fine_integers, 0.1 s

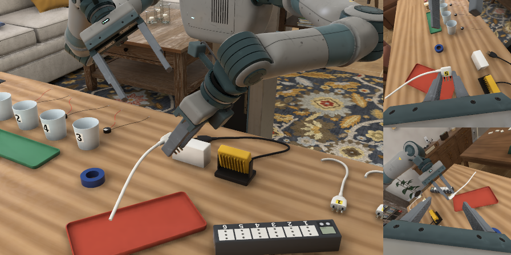R 670 208 270, 17 77 -61, 67 -55 -50, 100. L 702 312 164, 1 -58 -82, -100 1 -2, 31. Camera 1270 784 605, -70 -53 -48, -60 80 -1
67042,20791,26955,-21703,-7520,-5945,10030,70162,31157,16384,18574,-18930,6090,3122

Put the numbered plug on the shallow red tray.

67032,20793,26960,-21697,-7522,-5942,10030,70786,31310,14847,17221,-20844,4646,0
